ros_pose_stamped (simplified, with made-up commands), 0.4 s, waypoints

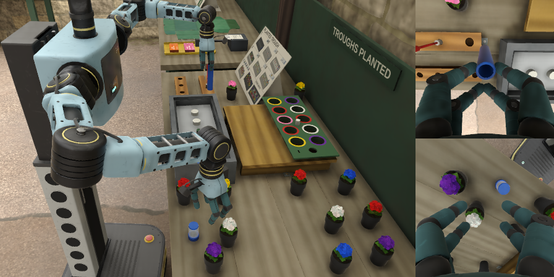R 422 -326 152, 0 0 -100, -62 79 0, 48, tips 19 -33 131, 19 32 131, -19 32 131, -19 -32 131. L 396 461 214, 1 0 -100, 15 -99 0, 21, tips 19 20 130, 19 -17 131, -19 -7 131, -19 4 131. Base. Camera 412 -983 862, 0 81 -59, 100 2 2
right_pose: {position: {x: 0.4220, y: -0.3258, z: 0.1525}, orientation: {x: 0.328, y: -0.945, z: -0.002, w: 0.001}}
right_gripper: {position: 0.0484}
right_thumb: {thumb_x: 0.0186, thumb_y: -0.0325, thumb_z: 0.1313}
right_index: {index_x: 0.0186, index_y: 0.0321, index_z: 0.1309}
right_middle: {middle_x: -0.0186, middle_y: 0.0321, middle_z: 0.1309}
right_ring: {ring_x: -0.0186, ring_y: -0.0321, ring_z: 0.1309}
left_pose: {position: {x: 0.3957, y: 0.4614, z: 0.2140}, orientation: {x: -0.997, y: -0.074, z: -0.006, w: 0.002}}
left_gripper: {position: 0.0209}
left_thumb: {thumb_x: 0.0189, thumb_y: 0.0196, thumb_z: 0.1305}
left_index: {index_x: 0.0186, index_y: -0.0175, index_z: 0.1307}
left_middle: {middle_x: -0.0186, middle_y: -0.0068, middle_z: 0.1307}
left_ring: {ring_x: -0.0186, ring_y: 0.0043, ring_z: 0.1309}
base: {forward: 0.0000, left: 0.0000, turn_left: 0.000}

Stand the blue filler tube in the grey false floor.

right_pose: {position: {x: 0.4221, y: -0.3257, z: 0.1524}, orientation: {x: 0.328, y: -0.945, z: -0.003, w: 0.000}}
right_gripper: {position: 0.0488}
right_thumb: {thumb_x: 0.0186, thumb_y: -0.0328, thumb_z: 0.1313}
right_index: {index_x: 0.0186, index_y: 0.0326, index_z: 0.1316}
right_middle: {middle_x: -0.0186, middle_y: 0.0326, middle_z: 0.1316}
right_ring: {ring_x: -0.0186, ring_y: -0.0326, ring_z: 0.1316}
left_pose: {position: {x: 0.3927, y: 0.3518, z: 0.2562}, orientation: {x: -0.997, y: -0.074, z: -0.003, w: 0.000}}
left_gripper: {position: 0.0059}
left_thumb: {thumb_x: 0.0189, thumb_y: 0.0119, thumb_z: 0.1279}
left_index: {index_x: 0.0186, index_y: -0.0044, index_z: 0.1258}
left_middle: {middle_x: -0.0186, middle_y: 0.0056, middle_z: 0.1242}
left_ring: {ring_x: -0.0186, ring_y: -0.0074, ring_z: 0.1245}
